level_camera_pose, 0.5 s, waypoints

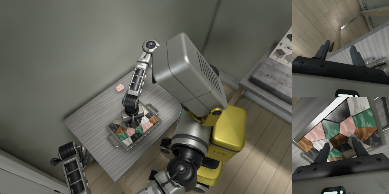R -67 908 467, 0 100 0, -93 -1 -36, 63. L -285 885 227, 1 100 0, 3 0 100, 59. Base. Camera 1766, 0 82 58, 100 0 0
R483727367500600500407499464063 L429721307501600500503500600059 B500500500

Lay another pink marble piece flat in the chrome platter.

R497727406500600500403500525063 L429721307500600500503500600059
